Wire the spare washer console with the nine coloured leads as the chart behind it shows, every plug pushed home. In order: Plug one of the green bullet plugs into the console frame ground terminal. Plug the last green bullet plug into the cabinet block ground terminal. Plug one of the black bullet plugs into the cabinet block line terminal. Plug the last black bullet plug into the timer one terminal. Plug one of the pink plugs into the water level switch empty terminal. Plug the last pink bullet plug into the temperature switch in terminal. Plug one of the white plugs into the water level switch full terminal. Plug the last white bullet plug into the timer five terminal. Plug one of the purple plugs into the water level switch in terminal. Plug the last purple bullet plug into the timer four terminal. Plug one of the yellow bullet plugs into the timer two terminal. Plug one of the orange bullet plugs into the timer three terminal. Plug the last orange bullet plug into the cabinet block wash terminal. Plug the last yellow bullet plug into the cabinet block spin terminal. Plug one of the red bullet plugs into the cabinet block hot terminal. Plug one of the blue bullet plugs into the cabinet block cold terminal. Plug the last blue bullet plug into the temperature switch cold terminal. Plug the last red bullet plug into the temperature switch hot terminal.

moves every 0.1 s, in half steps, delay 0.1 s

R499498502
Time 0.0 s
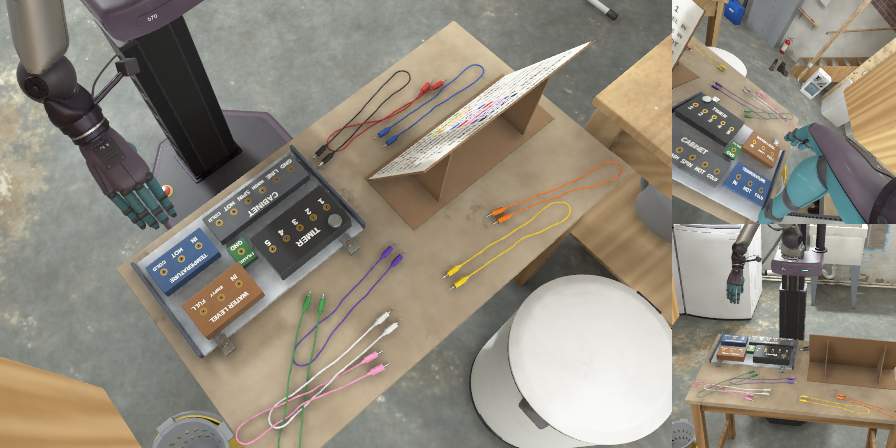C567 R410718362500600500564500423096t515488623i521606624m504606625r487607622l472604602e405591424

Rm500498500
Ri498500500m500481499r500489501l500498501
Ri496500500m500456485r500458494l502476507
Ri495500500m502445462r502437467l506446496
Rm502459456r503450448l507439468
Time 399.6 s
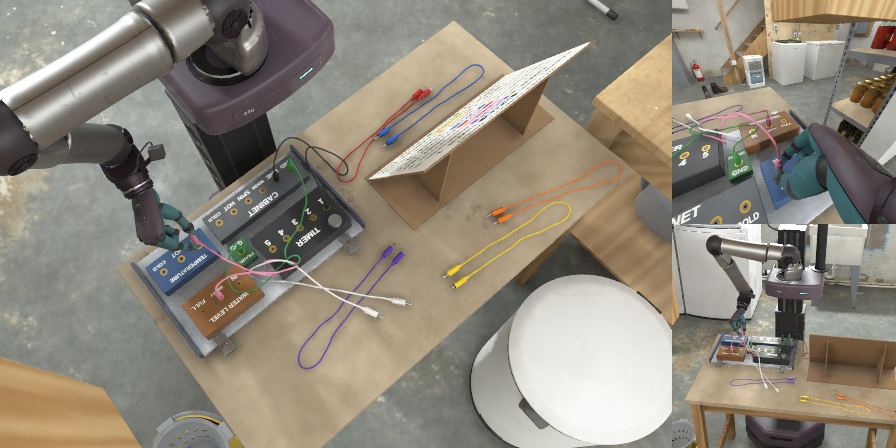C567 R413771360559581491492495400000t514537623i516560626m506545564r490543557l478541552e384656351

hold
hold
R500502503
R500504503
R500506503
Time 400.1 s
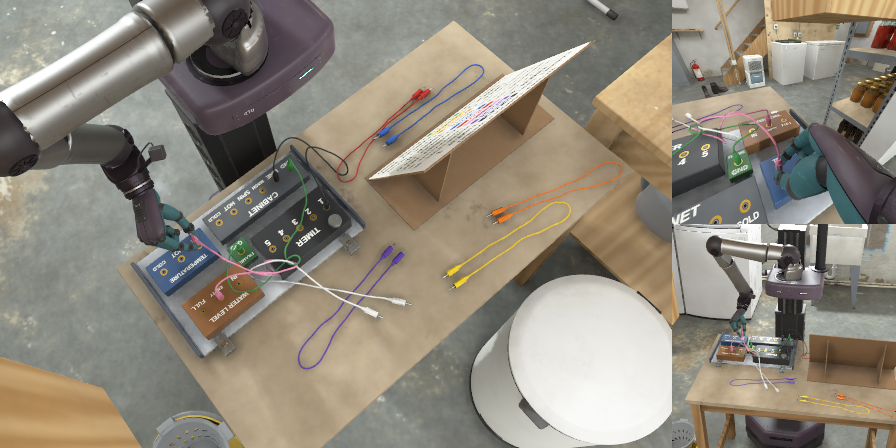C567 R413772360558581491492495400000t514537623i516560626m506545564r490543557l478541552e384657351

R502506501
hold
hold
hold
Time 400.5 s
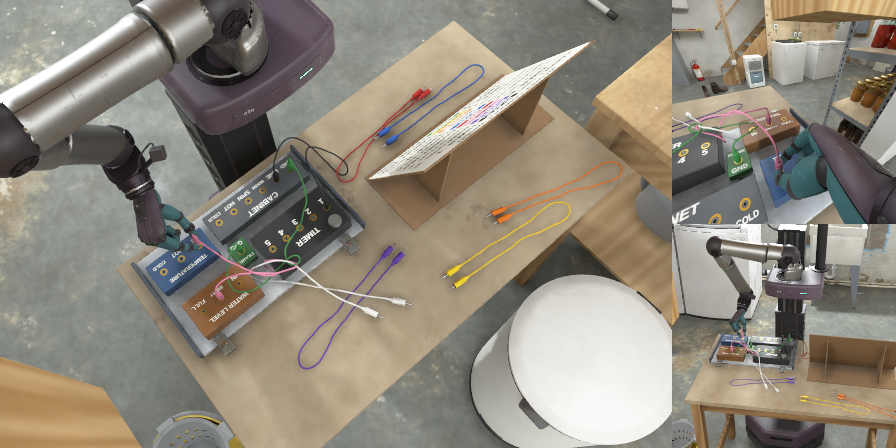C567 R413773360559581491492495400000t515537623i516560626m506545564r490543557l478541552e384658351

hold
R500504500t501509497i501491497
R499508502t502514495i502486495
R500512503t502519493i503480493
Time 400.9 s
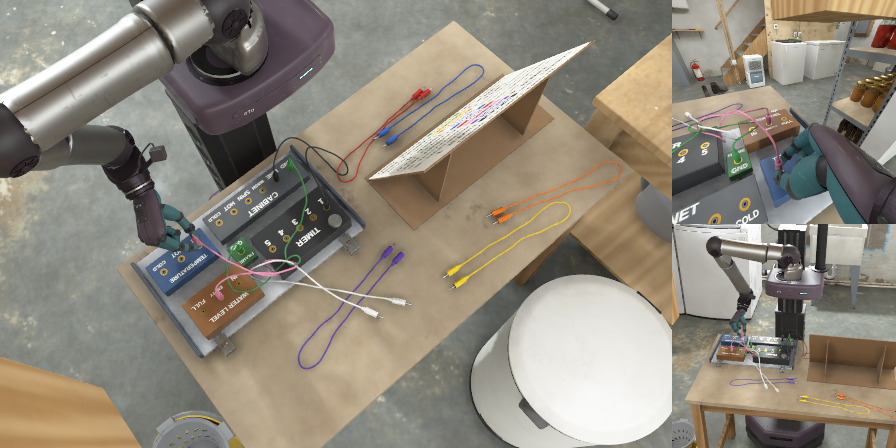C567 R413773360558581491492495400000t515537623i516559626m506545564r490543557l478541552e384658351

R500512503t502522491i503478491m500500499
R502514501t502523490i503475490r499500499
R502512501t503524489i503474488l500500499
R502512504m500500499
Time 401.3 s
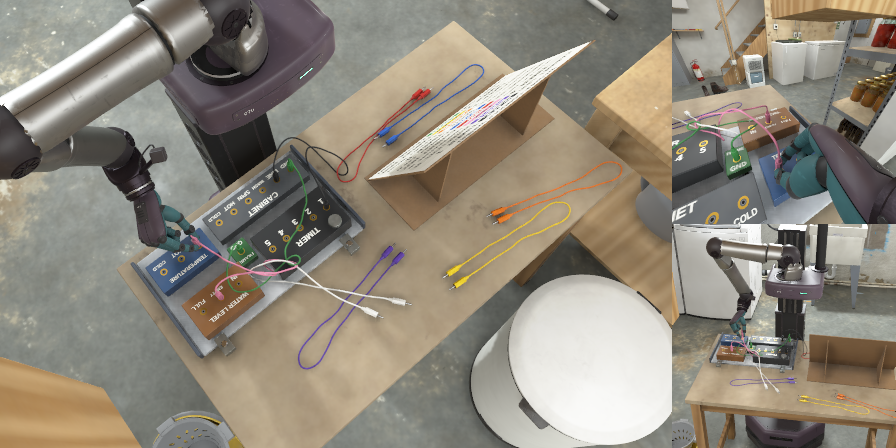C567 R413774360559581491492495400000t515539623i516559626m506545564r490543557l478541552e383659351

R502512504r500501499
hold
hold
hold
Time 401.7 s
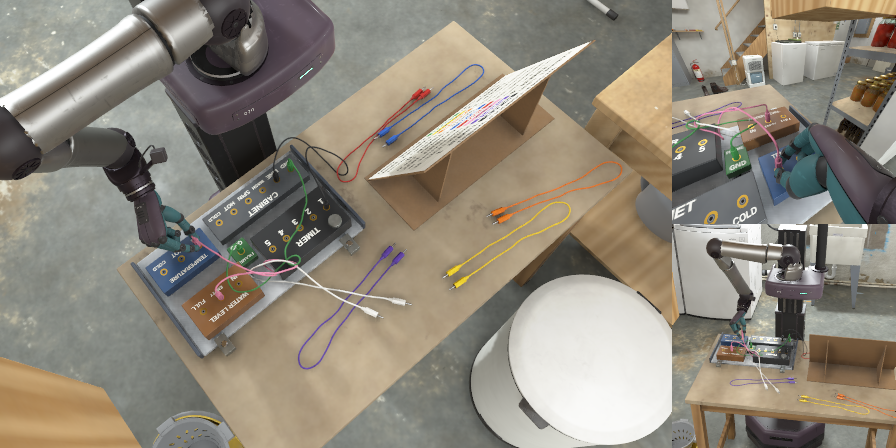C567 R413775360559580491491495400000t515540623i518559626m506545563r490543556l478541551e383660351

R502508501
hold
hold
R500510503
hold
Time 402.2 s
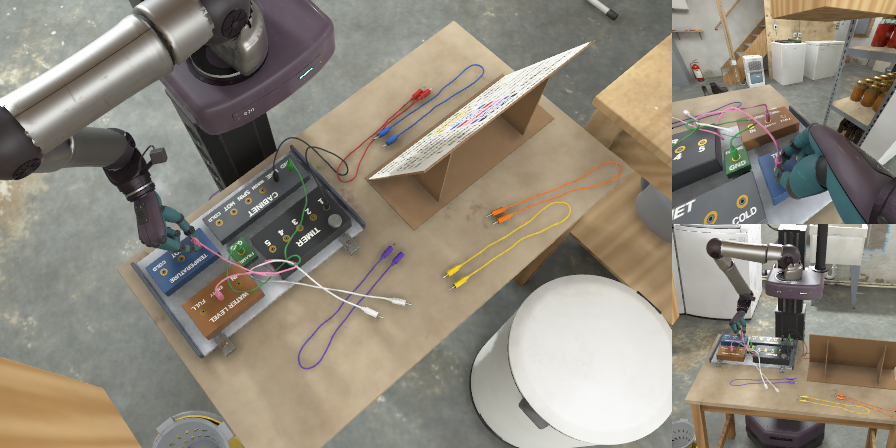C567 R413775360559580491491495400000t515540623i518559626m506545563r490543556l478541551e383660351

R500512503
R502512501
hold
R502510501
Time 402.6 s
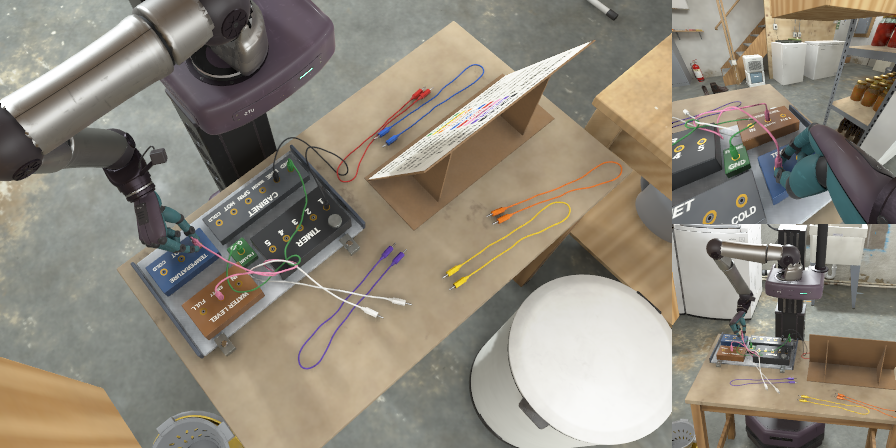C567 R413776360559580491492495400000t516540623i518560626m506545563r490543556l478541551e383661351

hold
hold
R502504501
R502500501t501517493i501479491
R503498502t500506498i500493498
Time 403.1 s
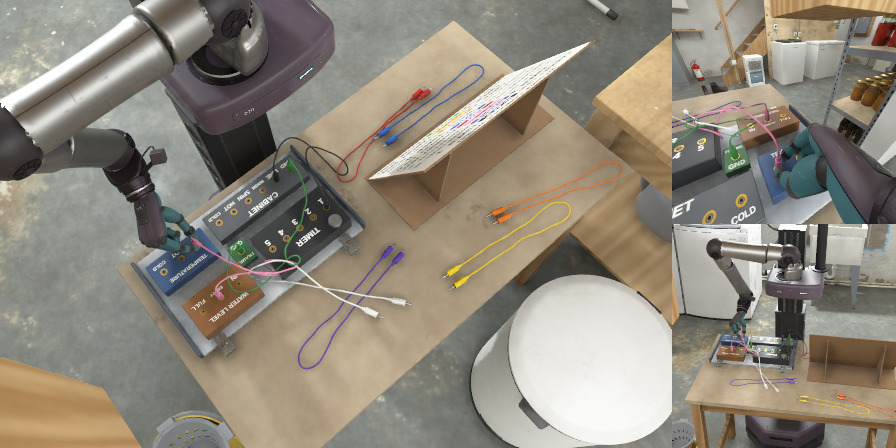C567 R413776360559580491492495400000t516540623i518560626m506545563r490543556l478541551e383661351

Rt501499500i501501500
Rt501497500i502503500
R502500501t500495500i501504500
Rt500492501i500504500m500499505r500498504l500499504
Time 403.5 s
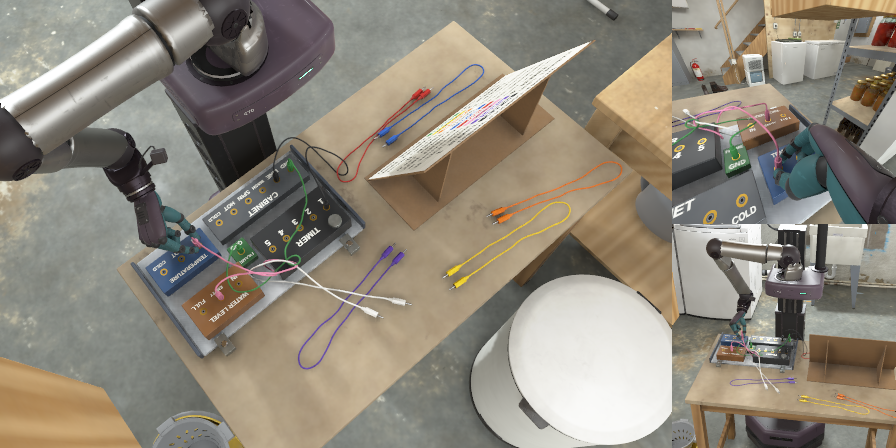C567 R413776360558581491492495400001t516537623i517563626m506545563r490543556l478541551e383660351

Rt499493501i498503499m500499506r500499503l500499503
Rt499494501i498501499m500500506r500498507l501498506
Rt499494501m500500503r500499504l501500503
Rt498494501i499499500m500500502r500500504l500500503
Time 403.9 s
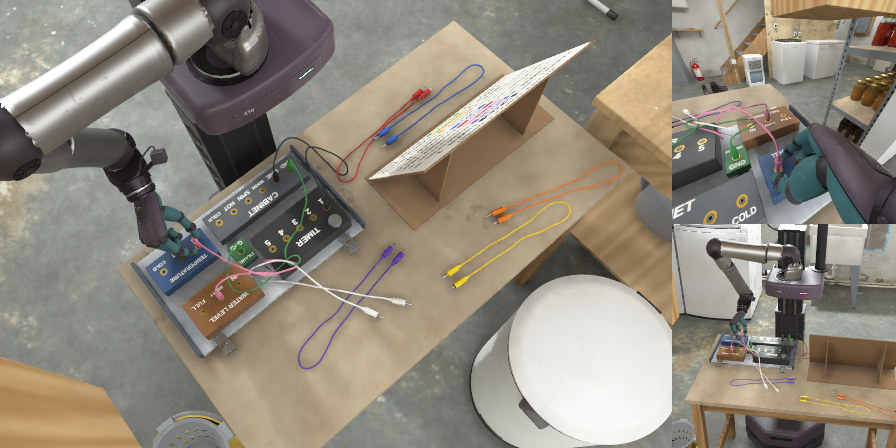C567 R413775360558581491492495400009t516531623i516566625m506544569r490541561l478539556e383660351

Rm500500502r500500502l500500502
Rt498495501m500500502r500500502
Rt497496501m500500502r500500502
Rm500500502r500500502l501500501
Rt497496501m500500502r500499501
R498494503m500500502r500499501
R492478504m500500502l500500501
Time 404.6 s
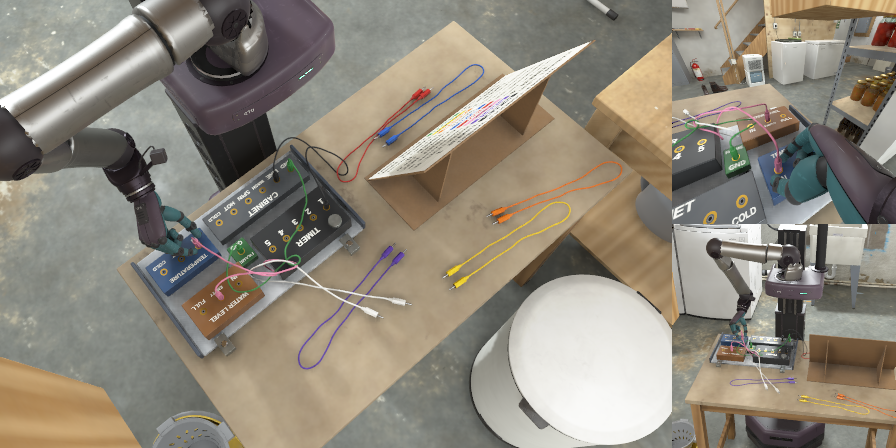C567 R413775360559581491491495400011t516529624i515565625m506544572r490541566l479539559e383660351

R485456504499496502500t497497501
R480434503496492502500t500502500
R484416501492482504500t501503499
R492406497487472508500t502503499
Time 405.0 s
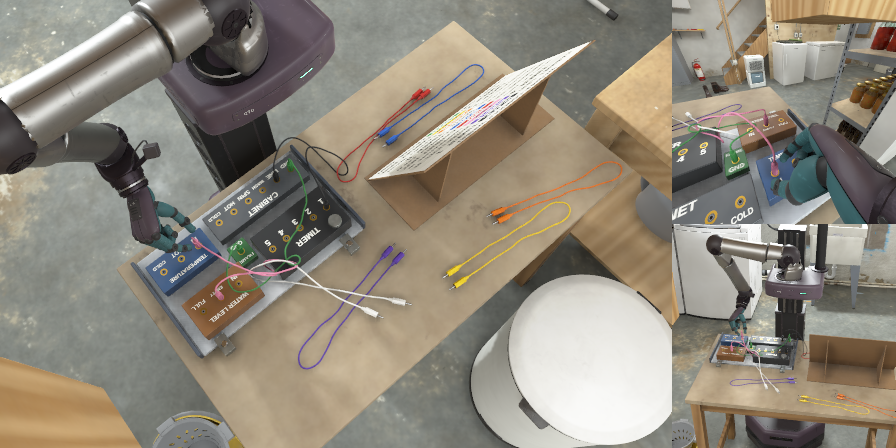C567 R410769360558581492493495400014t513525625i515565625m506543574r490540566l478539560e384654351

R512412486483462507500
R531430473481456509500t501501500
R549450461480454508500
R557470454480454508500
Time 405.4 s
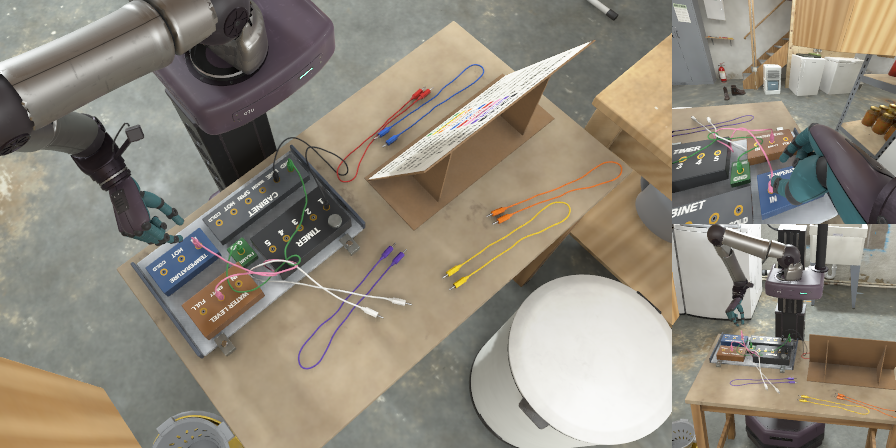C567 R411755359555583496513486402011t515528624i515565625m506543574r490540566l478539560e391641350

R560482454481454506500
R557492454483454507500
R556494456483454507500
R553498459483454507500
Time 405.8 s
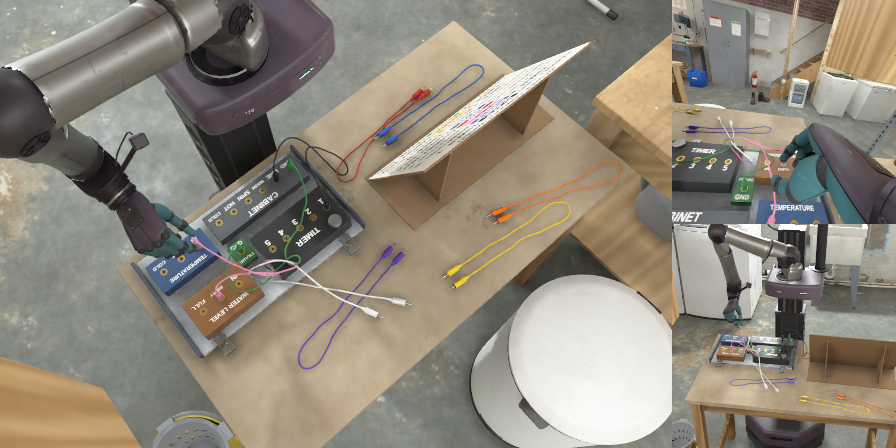C567 R420751351552585501539477411011t515529624i515565625m506543574r490540566l478539560e401635345

R551498460482454504500
R549498461482454504500
R548498463482454504500
R547498465481454506500
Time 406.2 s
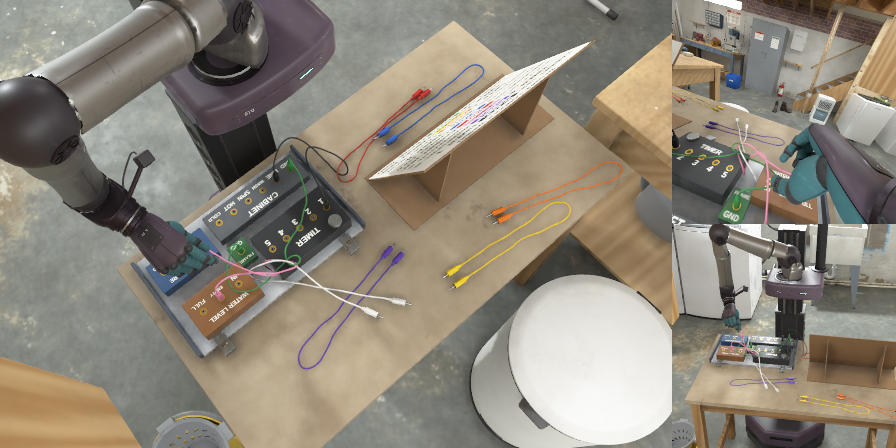C567 R429751344548588506562471427011t515529624i515565625m506543574r490540566l478539560e409634341

R547500465481454506500
R546500466481454506500
R545500468482454504500
R545500471482456504500
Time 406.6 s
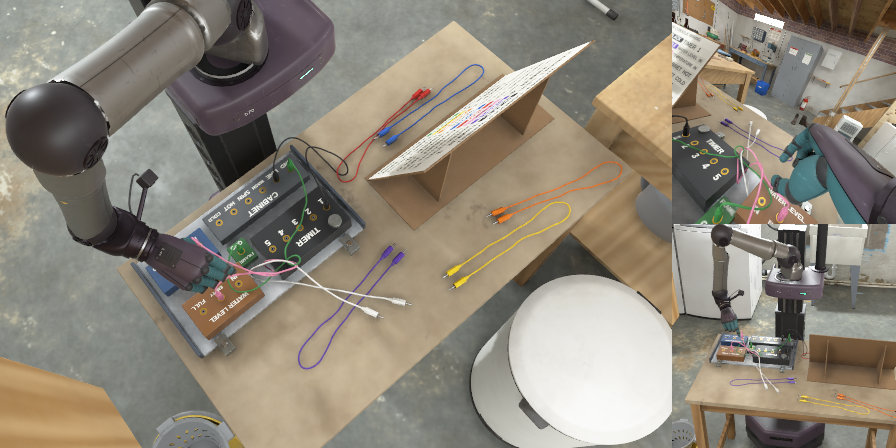C567 R436751338543590509580467450011t515529624i515565625m506543574r490540566l478539560e418633338

R546500474482456504500
R547500475479456505500
R548502477479454505500
R548504480479454505500
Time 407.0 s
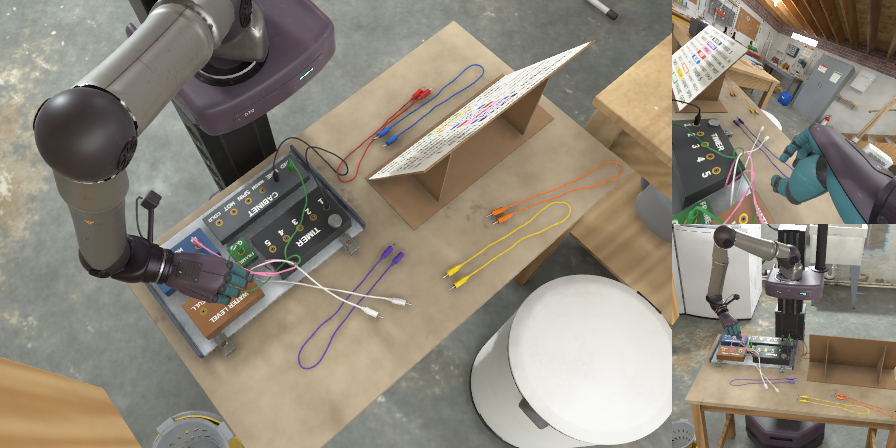C567 R444751333538592510591465476011t515529624i515565625m506543574r490540566l478539560e427632336

R549504483480456503500
R549504486479456502500
R548504487477456501500
R549506490476456503500
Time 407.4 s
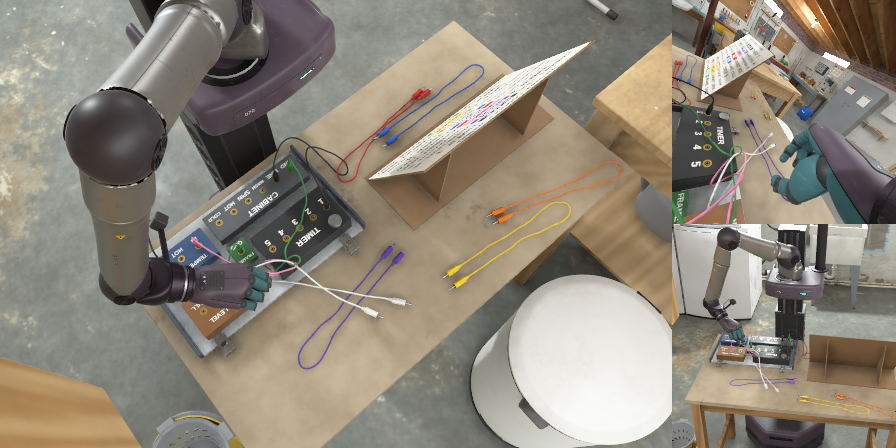C567 R452752329534594508594466505011t515529624i515565625m506543574r490540566l478539560e435632335

R550508491474456501500e537496499
R551508494476458500500
R551508497474458499500
R552510500474458499500
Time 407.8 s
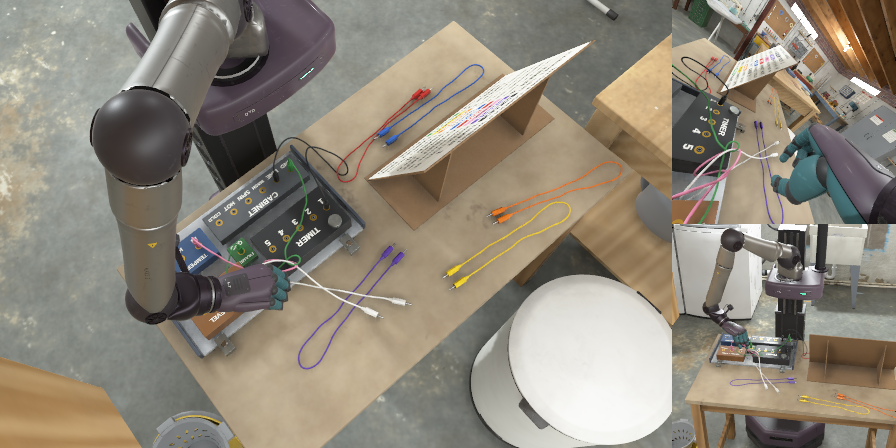C567 R460754327532595503589469534011t515529624i515565625m506543574r490540566l478539560e442631335

R553510501472458498500
R552512503473458496500
R552512503472460495500
R555514502473460493500
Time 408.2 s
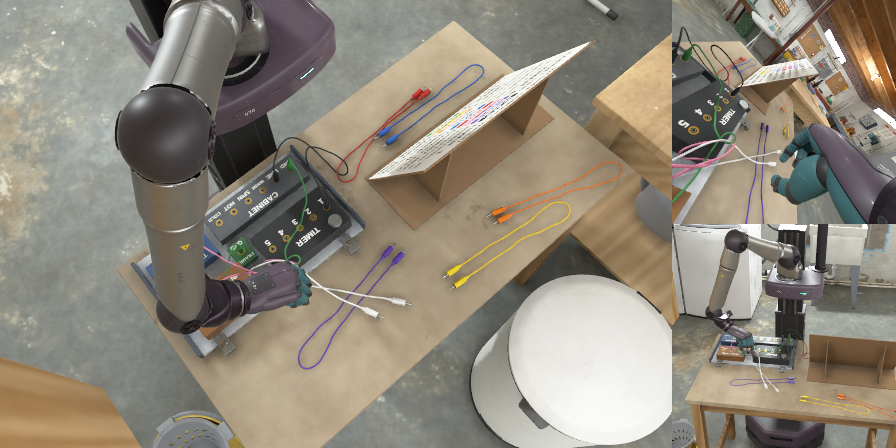C567 R469756327533594496577476558011t515529624i515565625m506543574r490540566l478539560e449631335

R558514502471460492500
R558514502471462489500
R560514501470462486500
R562516502472462485500
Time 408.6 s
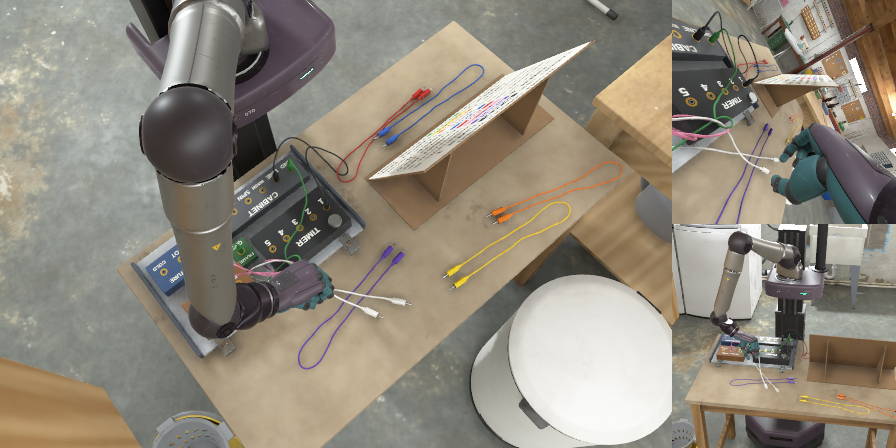C567 R479758326539591489560484578011t515529624i515565625m506543574r490540566l478539560e454631335

R567520503470464484500
R569526503471464482500
R570532501474470482500
R569542500478474482500
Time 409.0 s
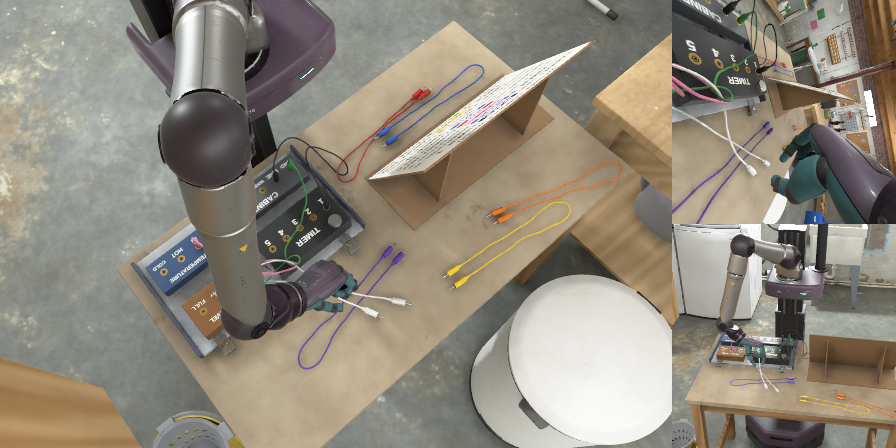C567 R490761326550585483541494591011t515529624i515565625m506543574r490540566l478539560e458634335

R556548500486484488500e512550484
R536548501
R516538502497496498500
hold
